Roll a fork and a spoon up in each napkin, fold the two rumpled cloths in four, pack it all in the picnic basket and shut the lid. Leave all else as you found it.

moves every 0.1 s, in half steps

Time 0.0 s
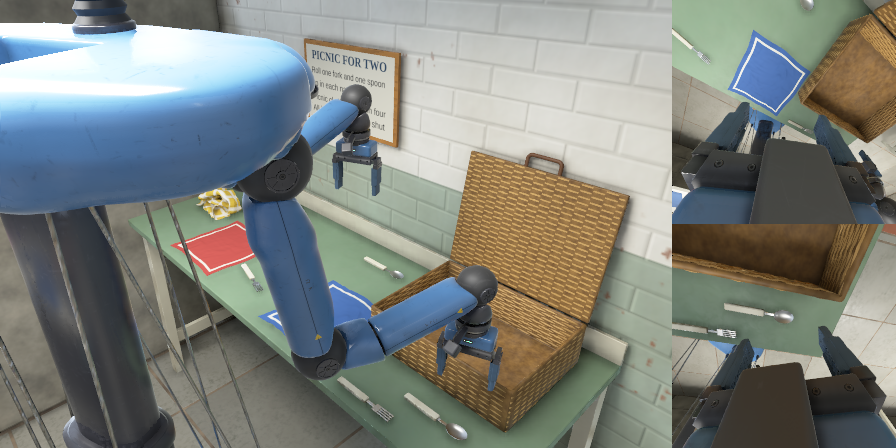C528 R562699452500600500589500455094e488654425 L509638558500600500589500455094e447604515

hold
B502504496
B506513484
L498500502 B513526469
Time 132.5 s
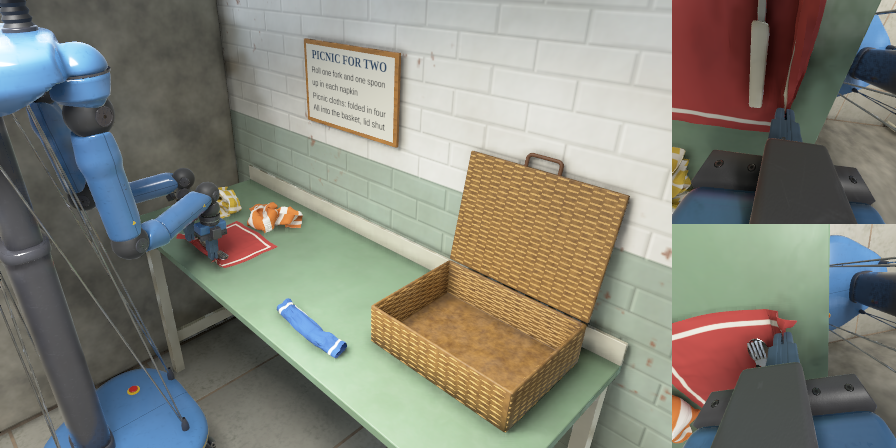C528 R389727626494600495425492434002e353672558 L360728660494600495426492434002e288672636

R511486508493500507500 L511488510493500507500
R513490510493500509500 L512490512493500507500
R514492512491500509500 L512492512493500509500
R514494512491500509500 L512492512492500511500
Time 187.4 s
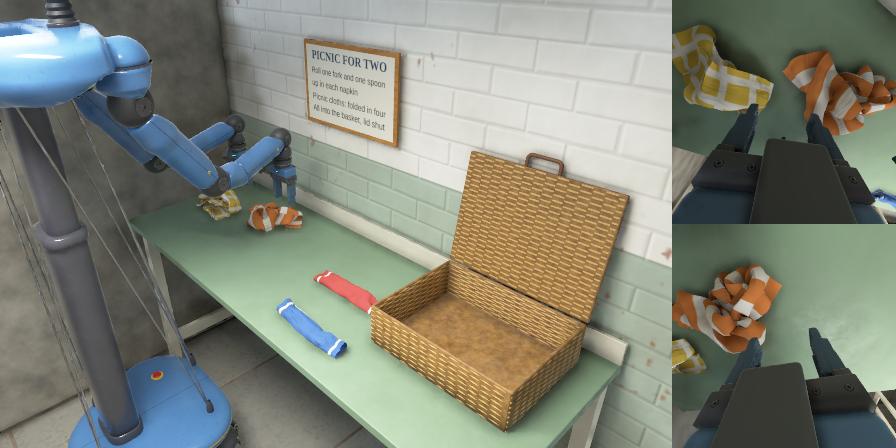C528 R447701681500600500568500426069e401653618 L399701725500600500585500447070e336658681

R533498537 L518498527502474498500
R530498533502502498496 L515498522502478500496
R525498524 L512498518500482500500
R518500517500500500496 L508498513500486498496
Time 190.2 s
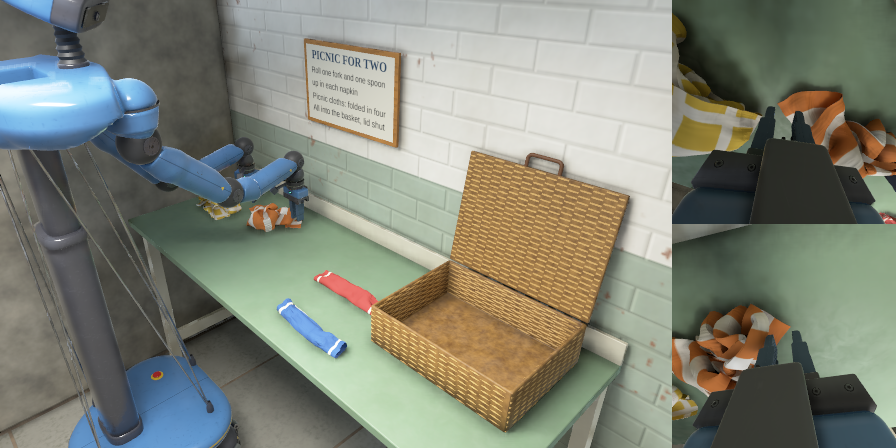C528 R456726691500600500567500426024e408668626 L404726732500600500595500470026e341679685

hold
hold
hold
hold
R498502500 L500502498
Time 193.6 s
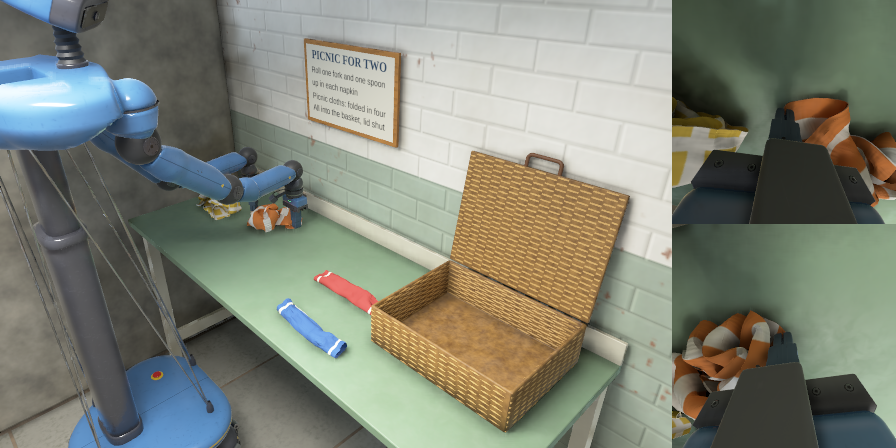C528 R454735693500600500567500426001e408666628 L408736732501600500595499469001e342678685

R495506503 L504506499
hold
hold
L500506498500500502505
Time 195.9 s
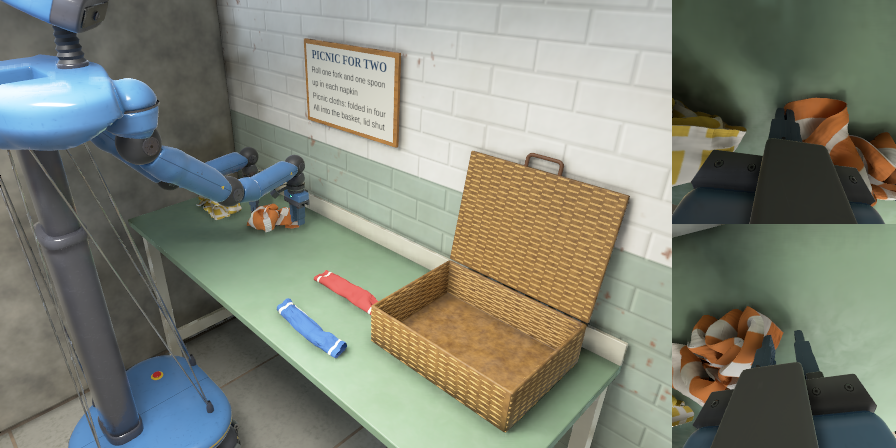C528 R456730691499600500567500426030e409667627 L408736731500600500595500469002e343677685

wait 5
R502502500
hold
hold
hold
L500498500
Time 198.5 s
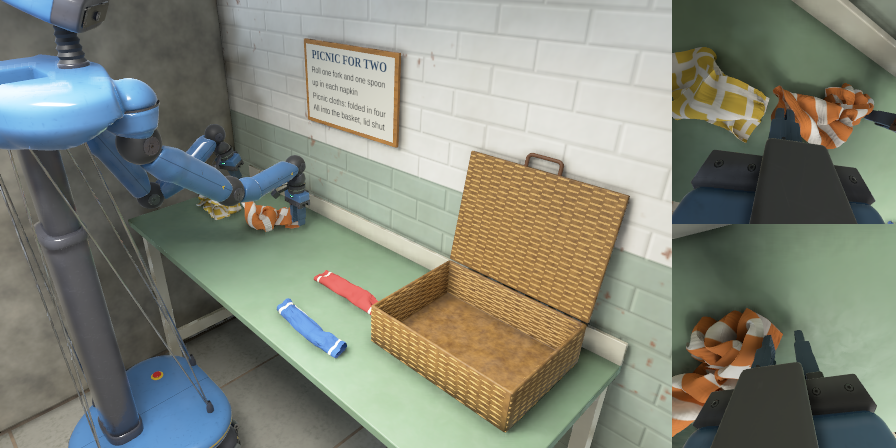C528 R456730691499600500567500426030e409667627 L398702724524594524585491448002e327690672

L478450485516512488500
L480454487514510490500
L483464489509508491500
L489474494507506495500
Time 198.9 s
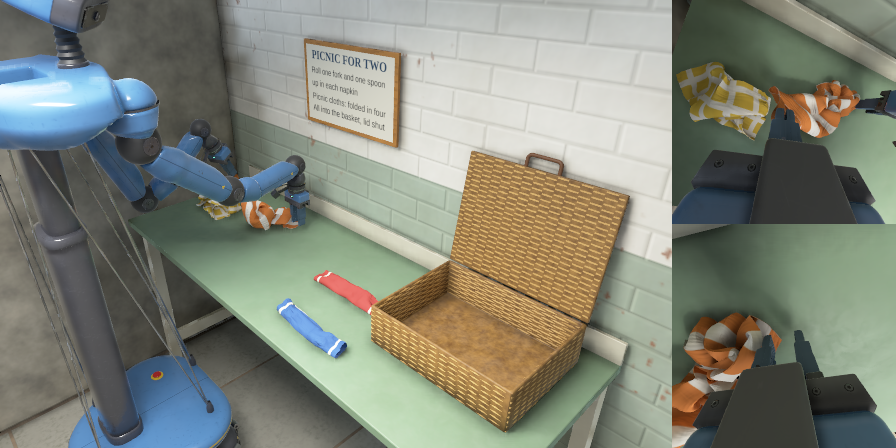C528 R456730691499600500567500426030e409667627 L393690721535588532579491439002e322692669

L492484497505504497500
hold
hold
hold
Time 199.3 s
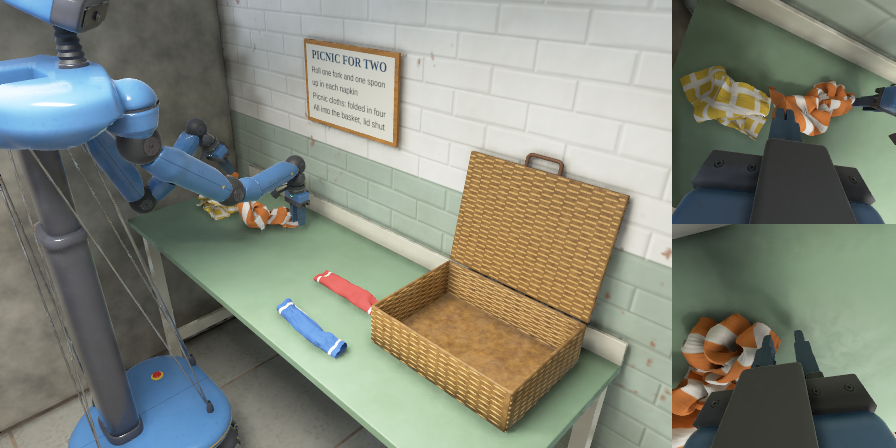C528 R456730691499600500567500426030e409667627 L392689720537587533578491438002e321692669

hold
hold
L500498498
hold
hold
R500498500
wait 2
R496500501
R493500503500500500496
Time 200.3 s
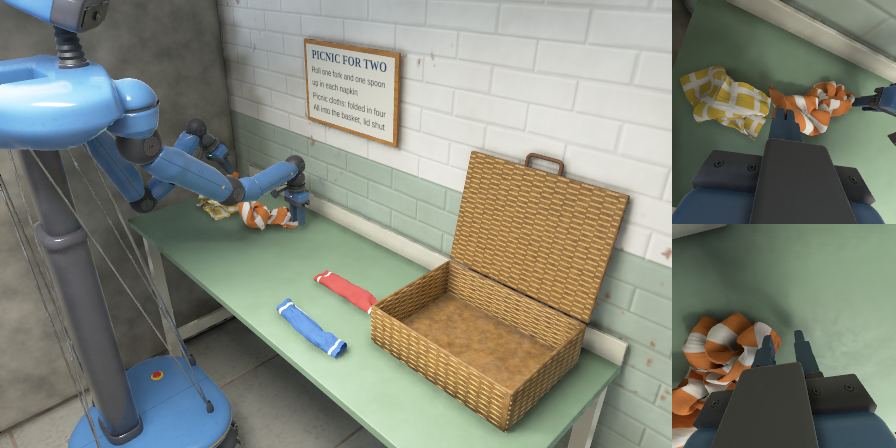C528 R456730691499600500567500426030e409667627 L392688720537587533578491438002e322692669

R489502504
R485502506500500500495
R481502507500500500495
R480504509502500498496
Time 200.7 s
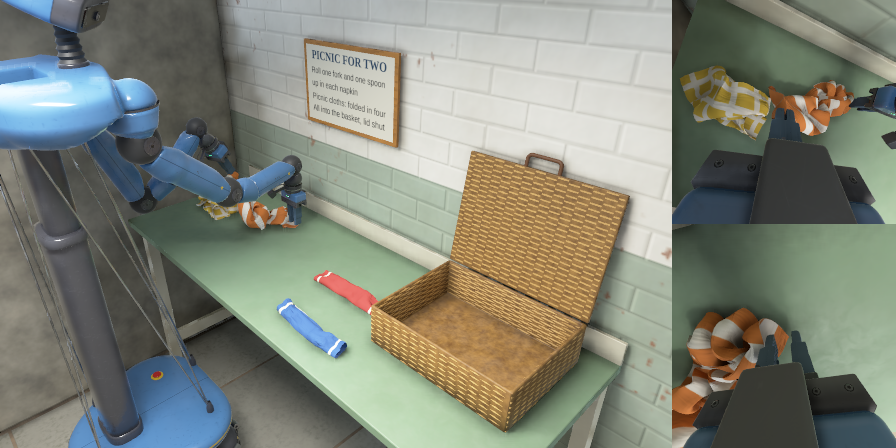C528 R453731693500600500567500426021e407668627 L392688720537587533578491438002e322692669

R485510508
R489514504500500500500
R494514501
R496514499
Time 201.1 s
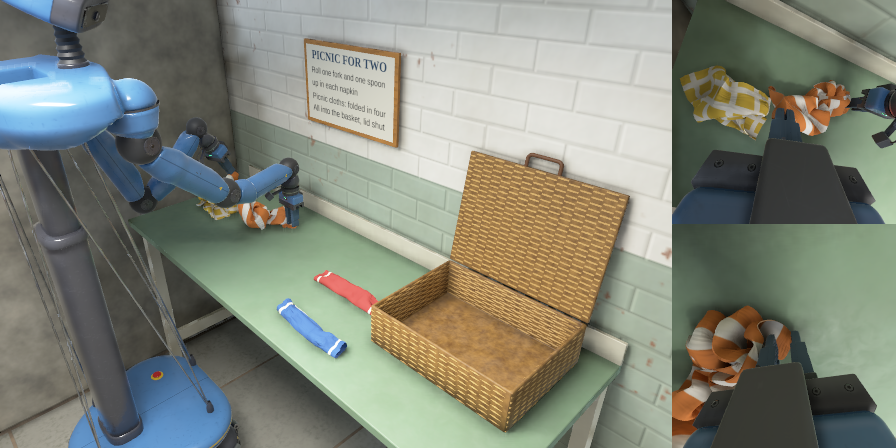C528 R451733694500600500567500426021e406668627 L392688720537587533578491438002e321692669

R498510500
R498506500
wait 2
R500500500
hold
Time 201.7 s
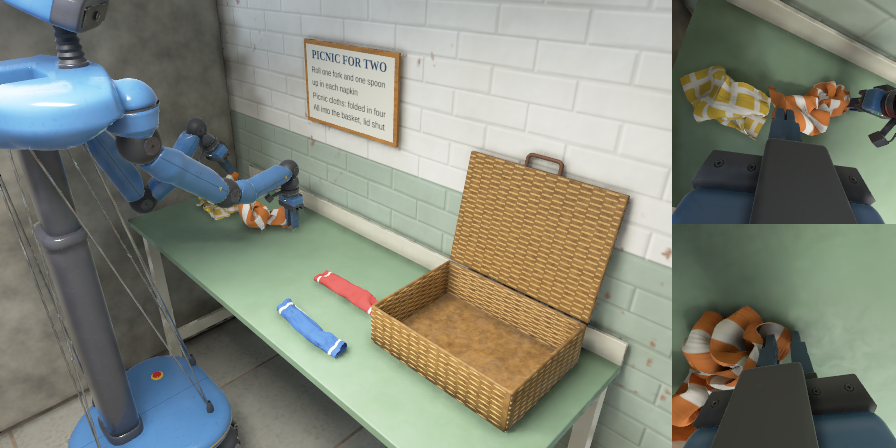C528 R450735694500600500567500426021e406668627 L392688720537587533578491438002e321692669

hold
hold
R500502500
hold
R500502500
R500504500
R500504500
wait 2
R500506500500500500496
hold
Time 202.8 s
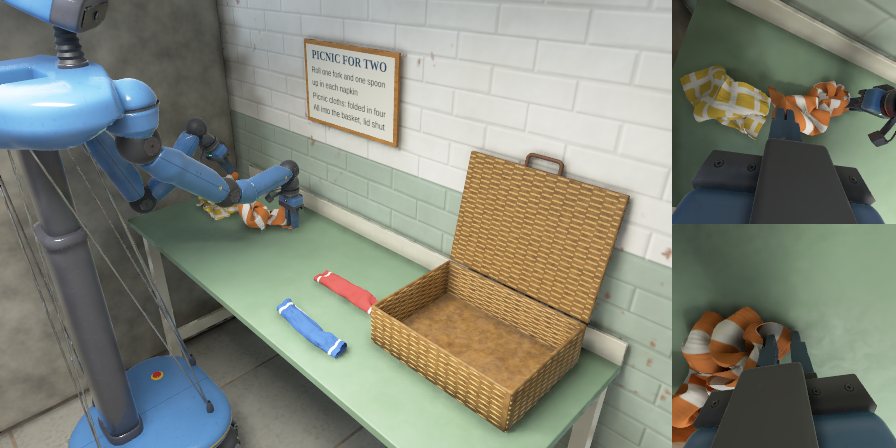C528 R450735694500600500567501426021e406668628 L392688720537587533578491438002e321692669

hold
R500504500
hold
R500506498
R500506498498500500497
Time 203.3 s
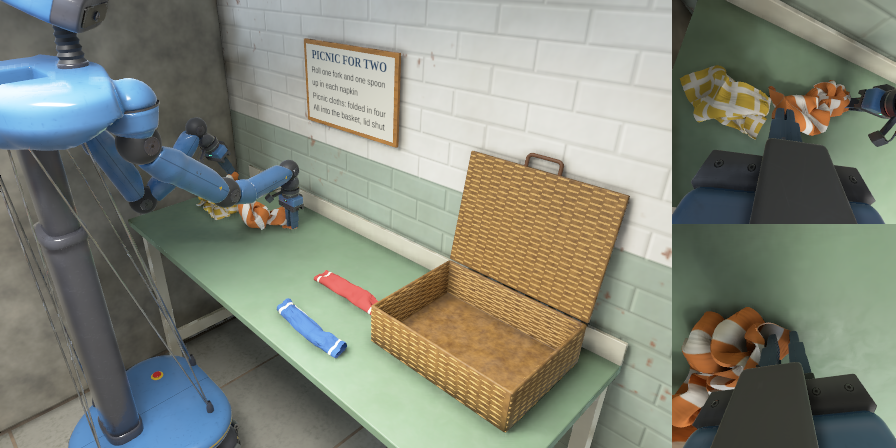C528 R450735694500600501567501426017e406668628 L392688720537587533578491438002e321692669

hold
R500506498500500500496
hold
R500506498498500498497
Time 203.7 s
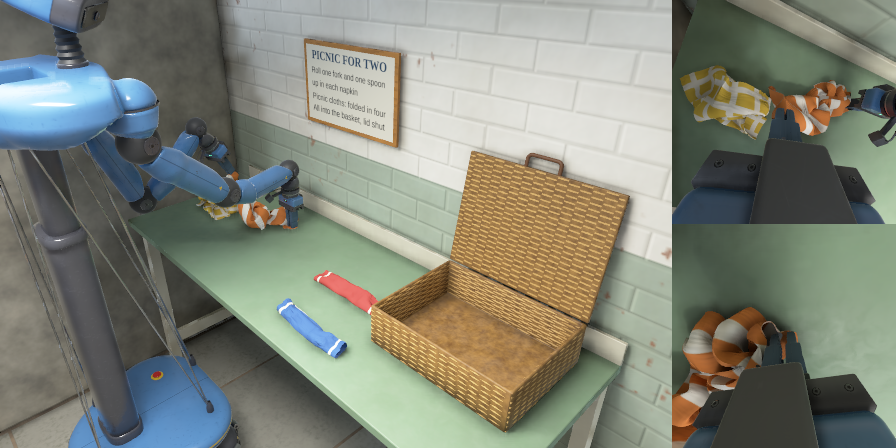C528 R450735694499600501567501426010e406668628 L392688720537587533578491438002e321692669

hold
R500506498500500500504
hold
R500506498498500500497
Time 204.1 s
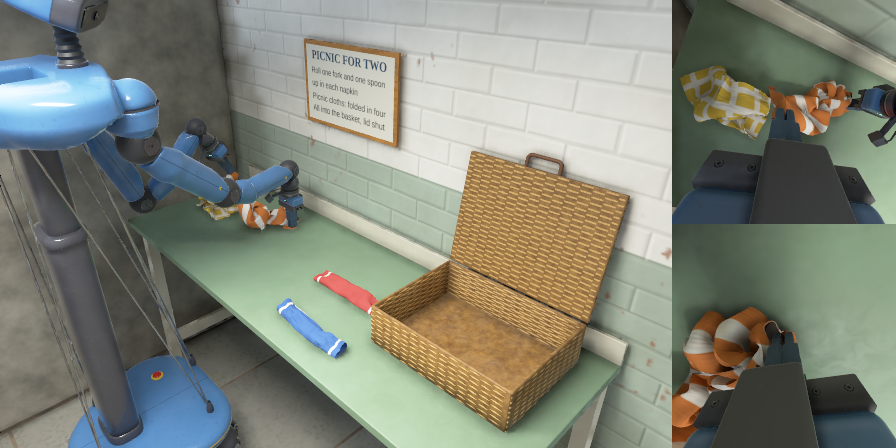C528 R450735694500600501567501426005e406668628 L392688720537587533578491438002e321692669

hold
R500506498500500500497
hold
R500508498
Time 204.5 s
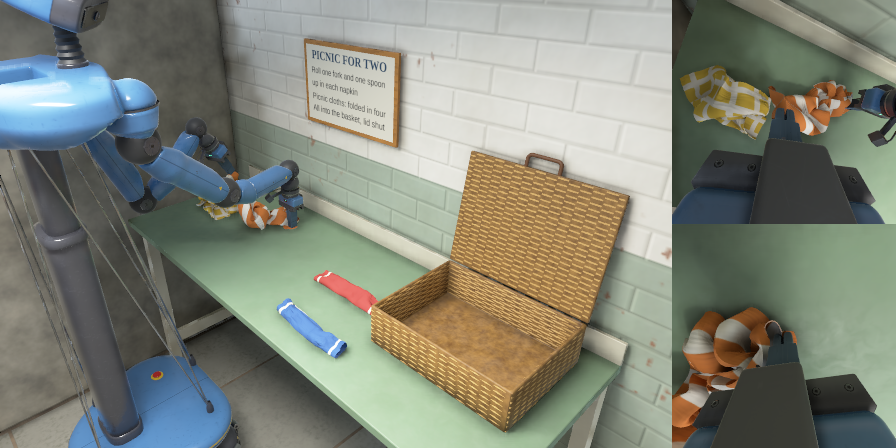C528 R450735694500600501567501426002e406668628 L392688720537587533578491438002e321692669

R500508498498500500505
R500508498498500500497
hold
R500506498
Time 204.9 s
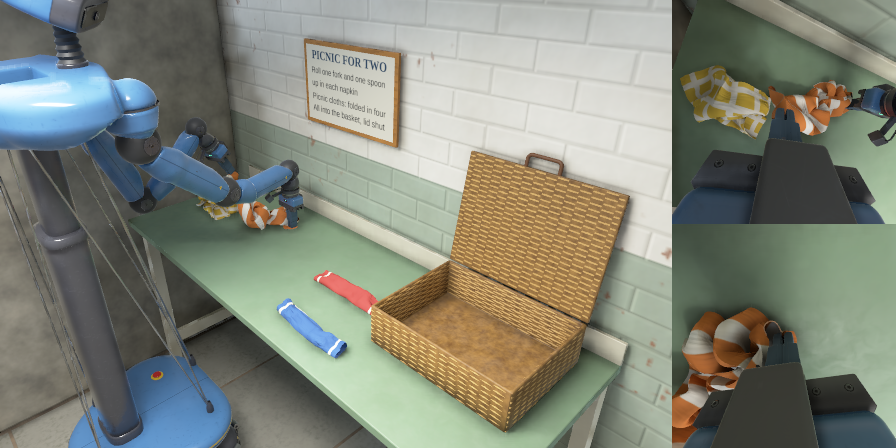C528 R450735694500600500567500426003e406668628 L392688720537587533578491438002e321692669

hold
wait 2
R500508498
R500508498500500500505
hold
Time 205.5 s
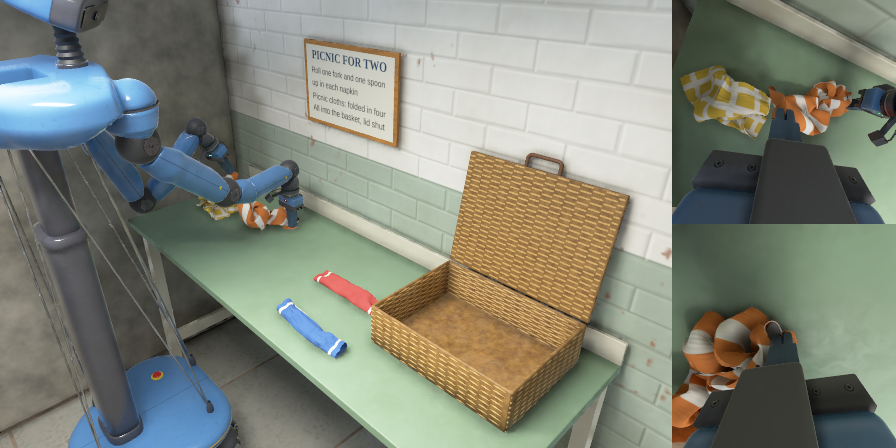C528 R450735694500600501567501426002e406668628 L392688720537587533578491438002e321692669

hold
hold
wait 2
R500502498
R501496496500500498500
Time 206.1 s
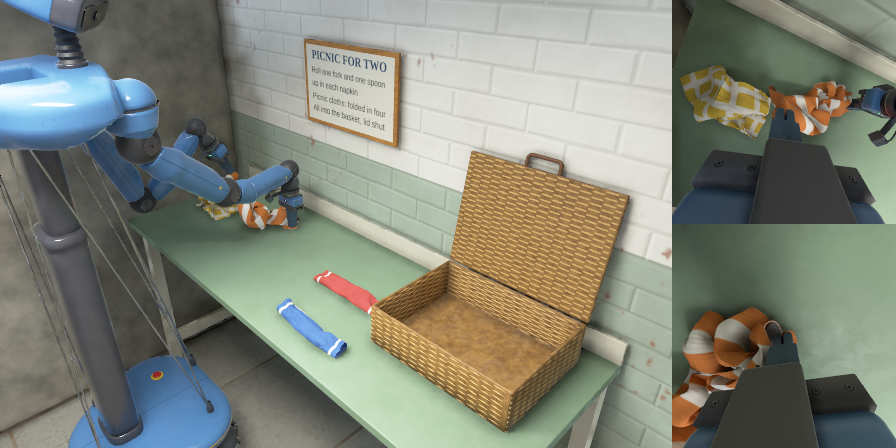C528 R450735694500600501567501426002e406668628 L392688720537587533578491438002e321692669

R503486494
R503474494501500496500
R503464494503500494500
R503460490503500494500 L502500498
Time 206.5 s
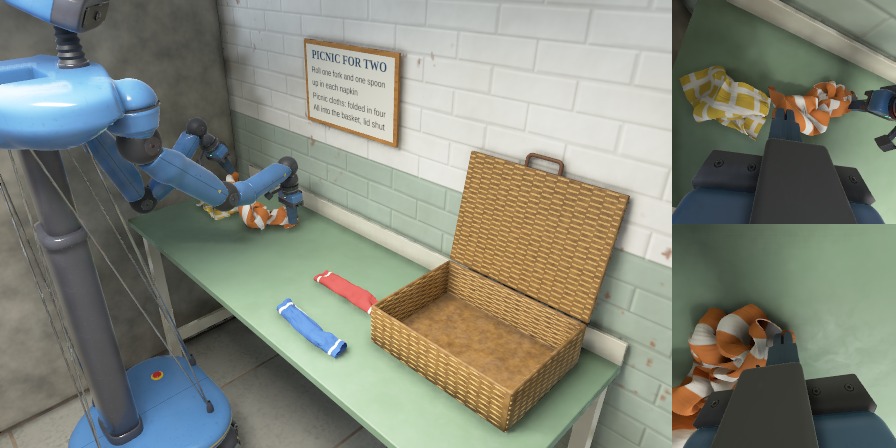C528 R451730693503600502567500426002e404671625 L392688720537587533578491438002e322692669

R508458485505500495500 L506500499502502500500
R513458480507500493500 L512498500
R516458472508500489500 L518498501504504499500
R519458468510500487500 L524498502504506499500
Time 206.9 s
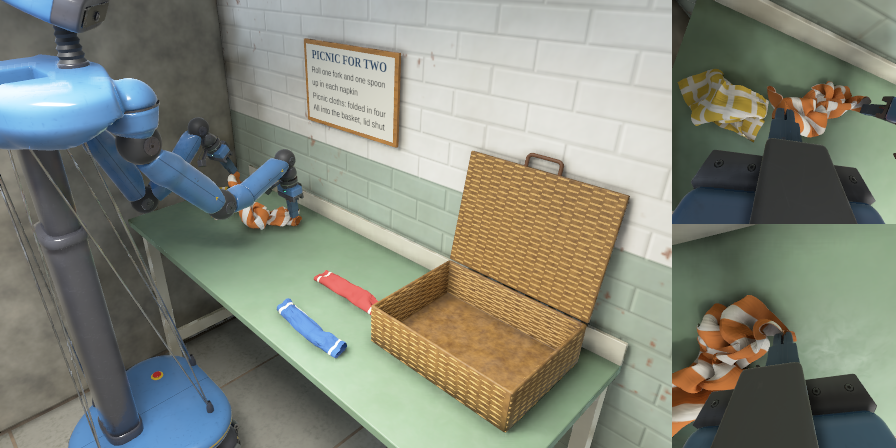C528 R454721688509599507567499426002e402676620 L395688720538586534576492436002e323692669

R521456465512500486500 L526498500504506501500
R524456463512500486500 L526498500504504501500
R524456461512500486500 L528498502506504499500
R522456461512500486500 L528498502506506499500
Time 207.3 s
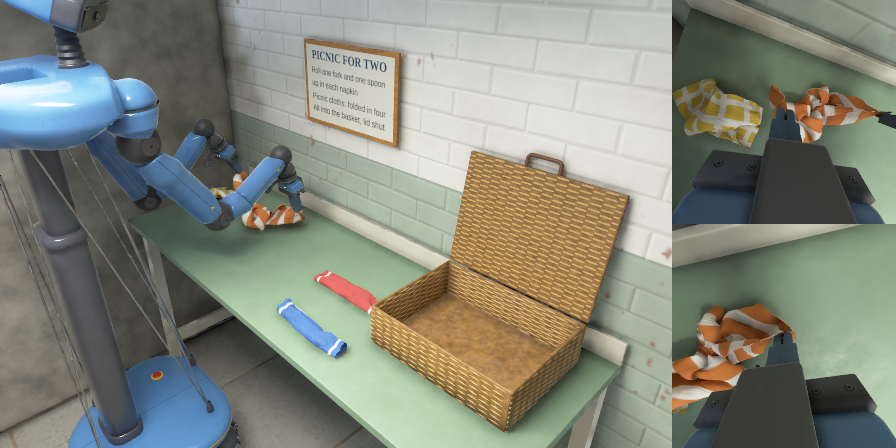C528 R459711680520597517567499426002e400682612 L401688721539585536574494433002e326691669

R522456463512500486500 L528498500504506501500
R524456463512498486500 L528498500504506501500
R524456461512500486500 L528498502504506499500
R524456461512500486500 L528498502506506499500
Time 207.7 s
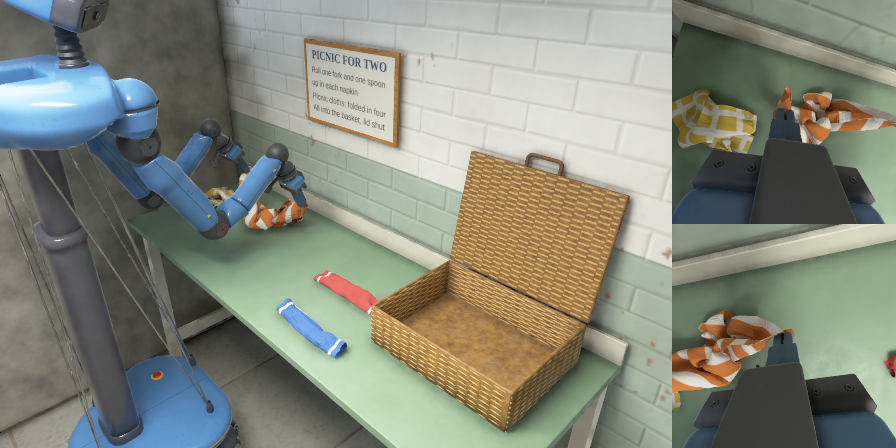C528 R464701671530592526567499426002e399686605 L407688721541584537571496430002e329689670

R524456463513500484500 L528498500506506501500
R522456463514500486500 L528496500504506499500
R519460466512500488500 L524496500504504499500
R516466474510500489500 L518498501504504501500
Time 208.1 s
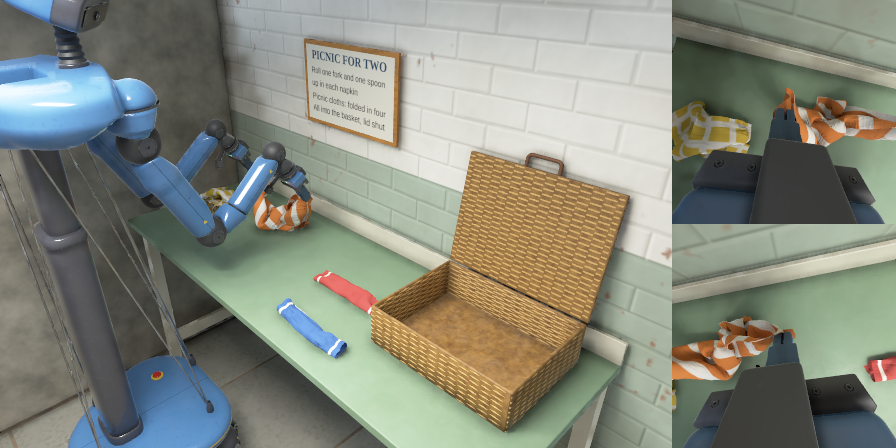C528 R468692664538586535567500426002e398688599 L413687721542582538568499427002e332688670

R511478481505500493500 L514500502
R506486489503500494500 L508500501
L504500499
R500498498
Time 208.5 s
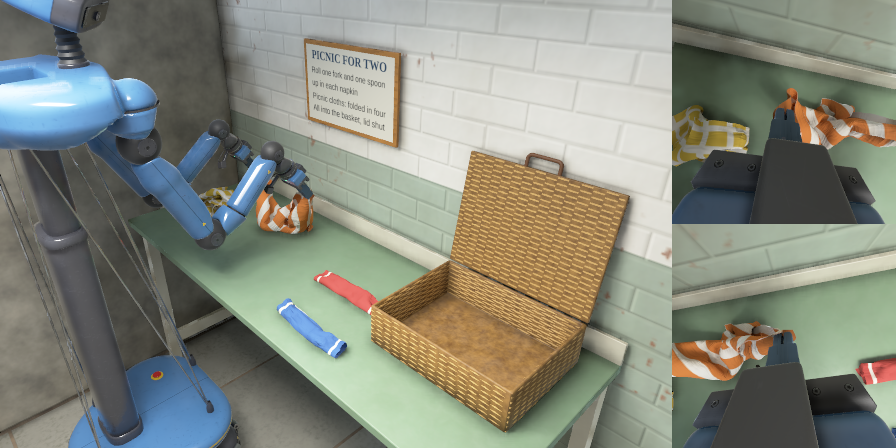C528 R470688661543582538567499426002e397689597 L415687722542582539567500426002e333687671

hold
L498498500
hold
R500498500
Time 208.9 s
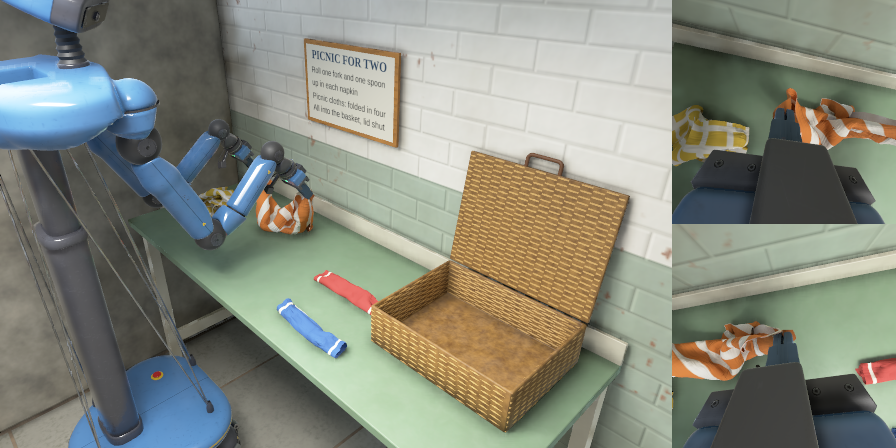C528 R470688660543582538567499426002e397689597 L415687721543582539567500426002e333687671

R500494500 L500496500
R500484500e500484500 L500484500e500486500
R500472500e498470498 L500472500e498470500
R498462500e498460498 L500462500e498462500
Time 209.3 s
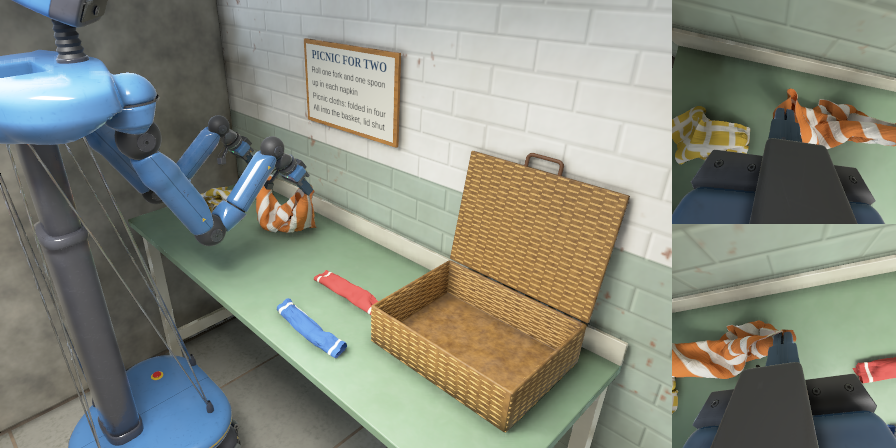C528 R471683661543582538567499426002e398686597 L416683722542582539567500426002e334684671

R498454500e502458500 L498454500e502458500
R500446500e506456503 L498446500e504456503
R500450500e504456503 L500450500e504458501
R500458500e500460500 L500456500e500460500
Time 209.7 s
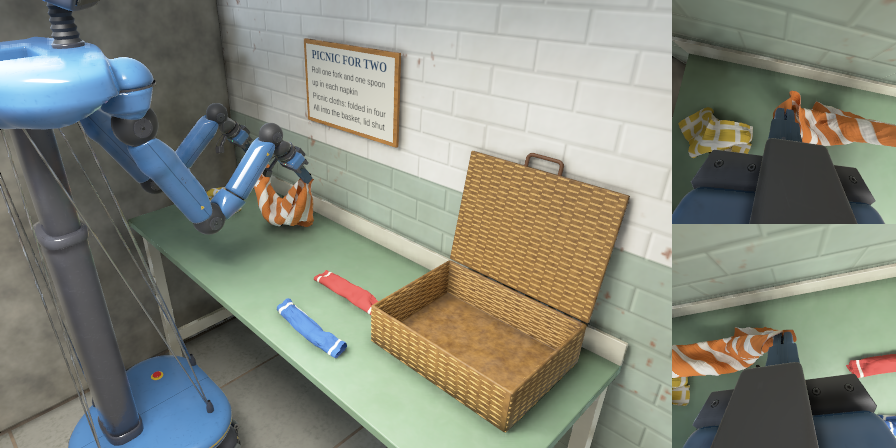C528 R470672661543582538567499426002e398676598 L415672722542582539567500426002e334674671

R500460500e500460498 L500460498e498460500
R500458498e500460498 L500460498e498460500
R498458498e500460498 L500458500e498460500
R498460500e500460498 L500458500e498460500
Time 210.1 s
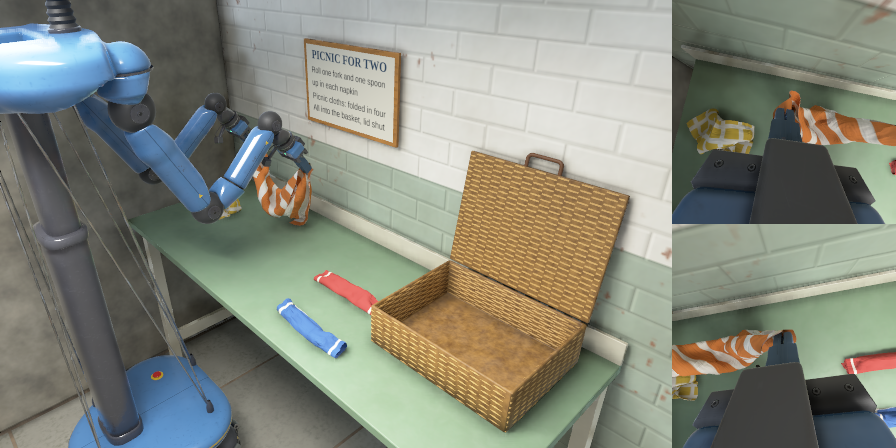C528 R470664660543582538567499426002e398667598 L415664722543582539567500426002e334665671

R500462500e498460498 L500460500e498460500
R500460500e500460500 L500460500e498460500
R500458500e500460500 L498460500e498460500
R500458500e500460500 L498458500e498460500
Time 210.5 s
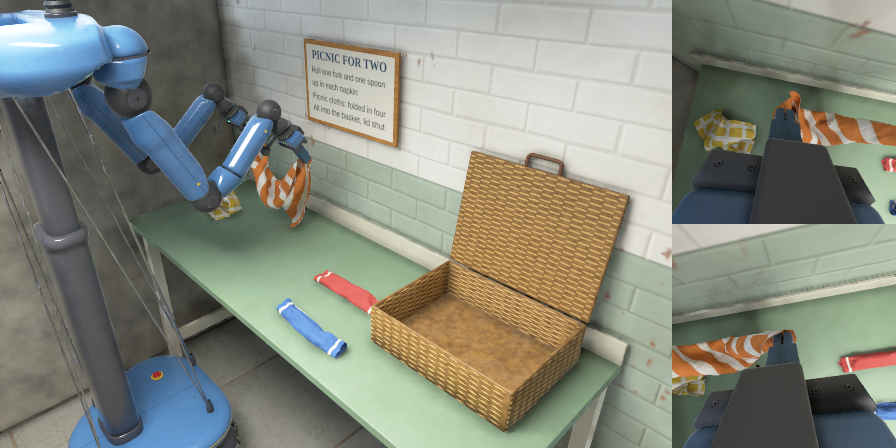C528 R471654661543582538567499426002e398658598 L415653722542582539567500426002e334656671

R498460500e500460500 L500460500e498460500
R498464500e498462498 L500462500e498462498
R500472500e495464495 L500472500e492464497
R500482500e495474495 L500484500e492476497
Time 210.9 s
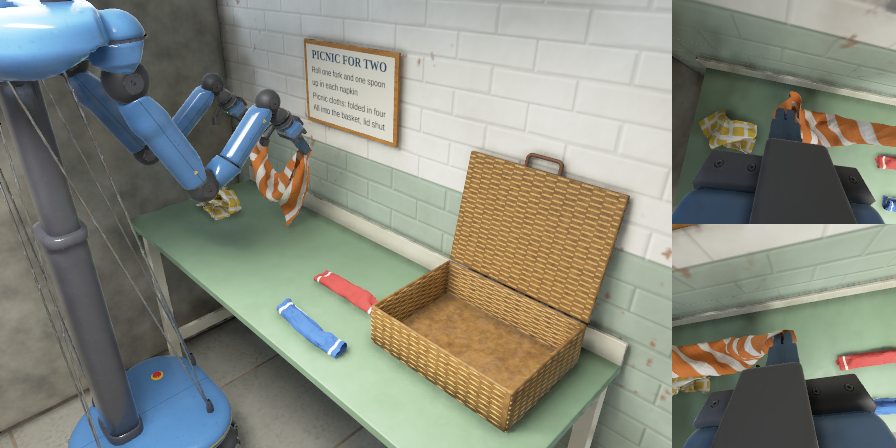C528 R470647661543582538567499426002e398649597 L416646722543582539567500426002e334647671

hold
hold
hold
L500496500
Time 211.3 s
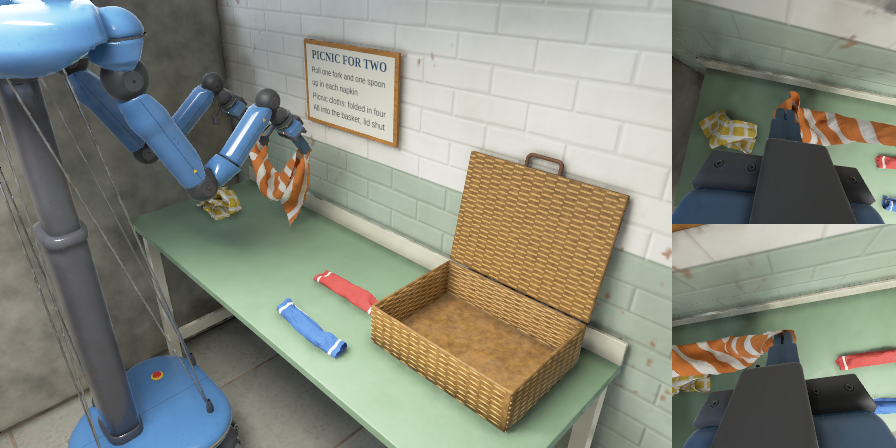C528 R470647661543582538567499426002e397648597 L415646722542582539567500426002e333646671

hold
hold
hold
hold
hold
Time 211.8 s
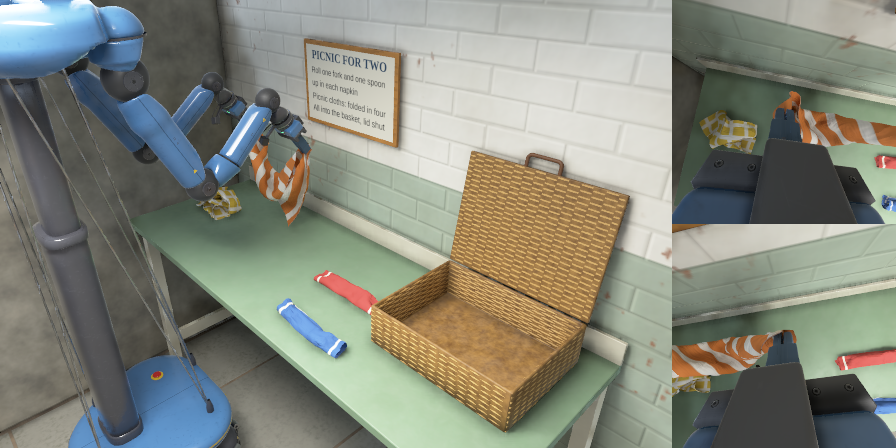C528 R470647661543582538567499426002e397648597 L415646722542582539567500426002e333646671

hold
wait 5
R500500498
R503500496 L498498502
R505498495 L495498503
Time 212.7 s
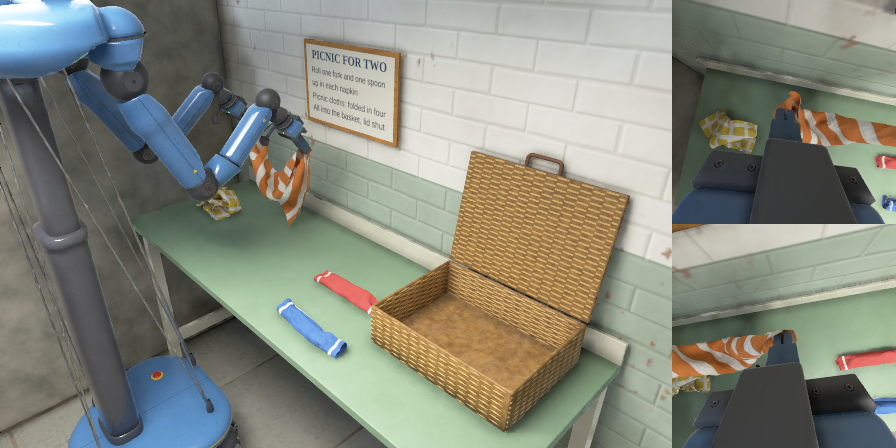C528 R471647660543582538567499426002e397648597 L415646722542582539567500426002e333646671

R505498493 L495500505
R505498491 L493500505
R507498491 L493500505
R507500491 L493498505
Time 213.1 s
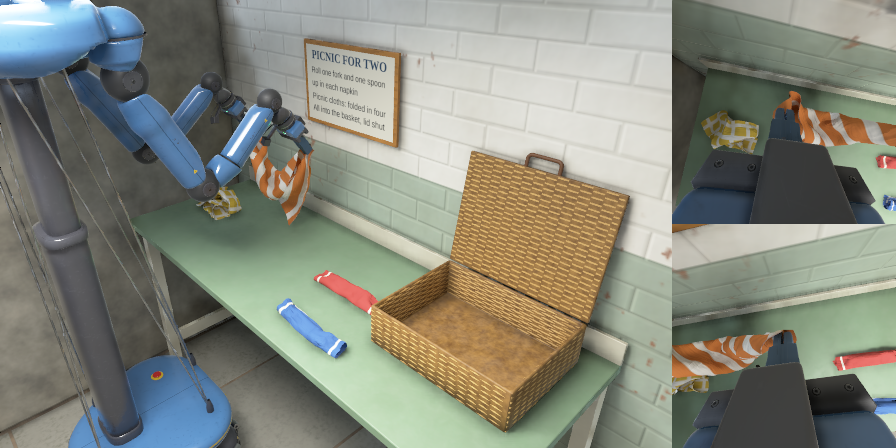C528 R472646659543582538567499426002e398648596 L414646723542582539567500426002e333646671

R507500491 L493498505
R507498491 L495500505
R507498493 L495500505
R507500493 L493498507
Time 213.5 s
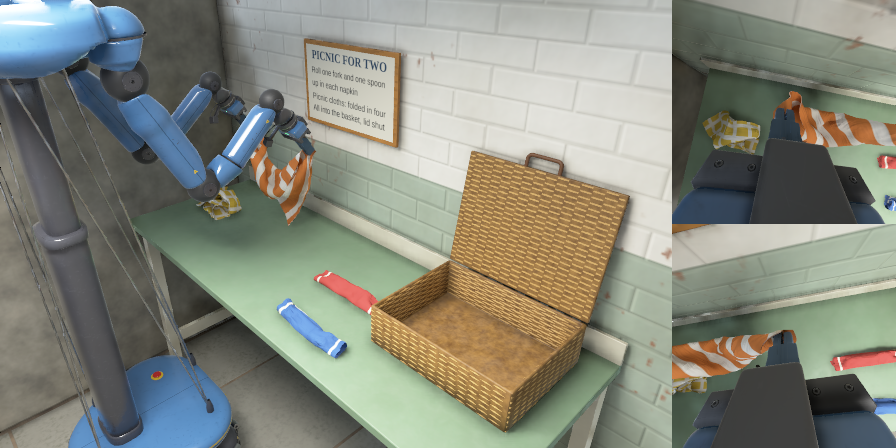C528 R474646657543582538567499426002e399648596 L413646724542582539567500426002e332647671

R507498491 L493498507
R507498491 L493500505
R507498491 L493500505
R507500491 L493498505
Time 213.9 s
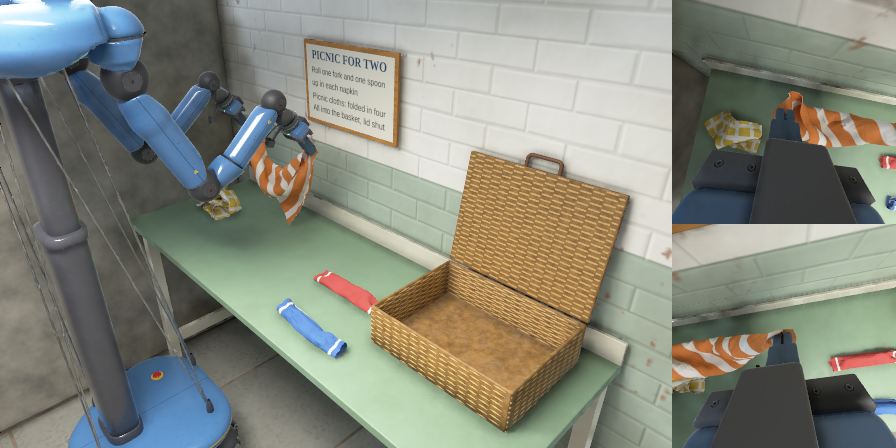C528 R476646655543582538567499426002e400648595 L411646726542582539567500426002e331647672

R505500491 L495498505
R505498491 L495500505
R507498491 L493500505
R507498491 L493498505
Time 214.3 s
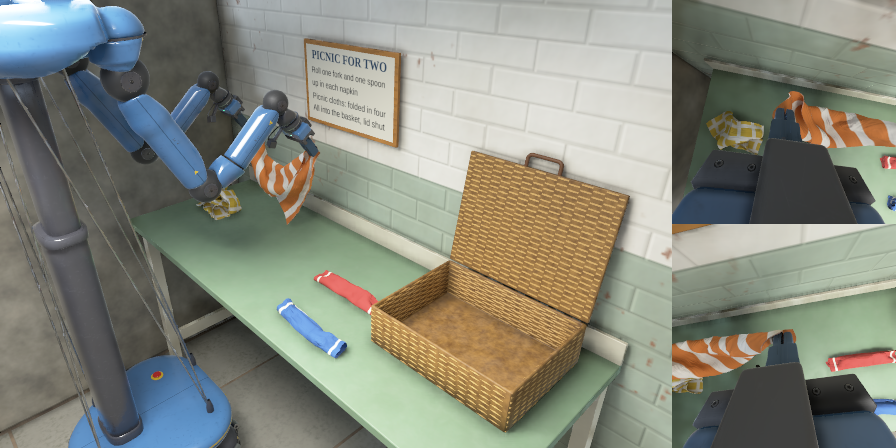C528 R477646653543582538567499426002e400647594 L410646727542582539567500426002e331647672

R507500493 L493498505
R507500493 L493500505
R507500491 L493500507
R507498491 L495498507
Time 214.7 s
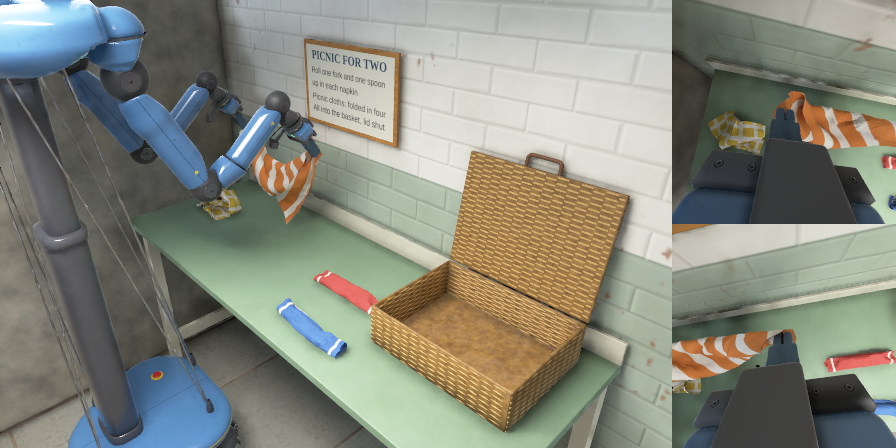C528 R479646651543582538567499426002e401647594 L409646728543582539567500426002e330647673

R507498491 L495498505
R507500491 L493500505
R507500491 L493500505
R505498491 L493500505
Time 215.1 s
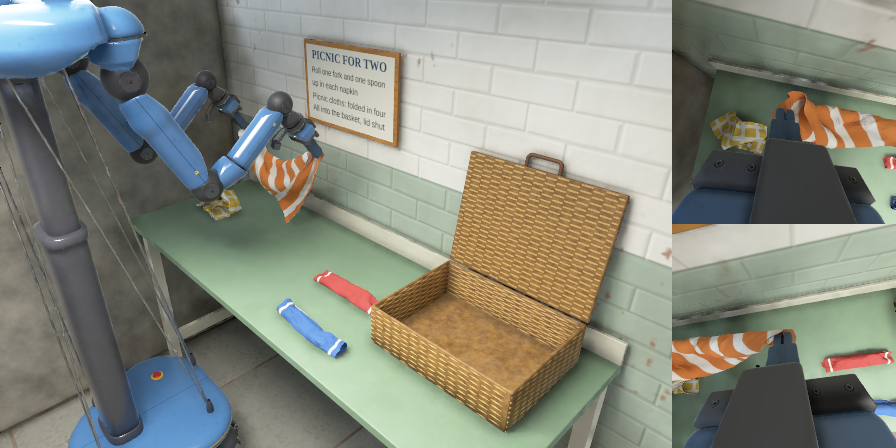C528 R481646649543582538567499426002e402647593 L408646730543582539567500426002e330647673

R505498491 L493500505
R507498491 L493500505
R507500493 L495498505
R507500493 L495498505
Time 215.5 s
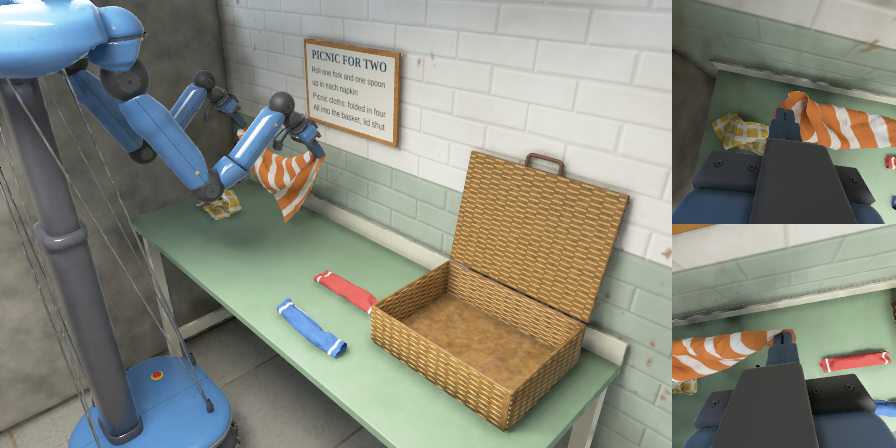C528 R482646647543582538567499426002e403647593 L406646731542582539567500426002e329647674

R505498493 L495498505
R503498494
hold
L498500500
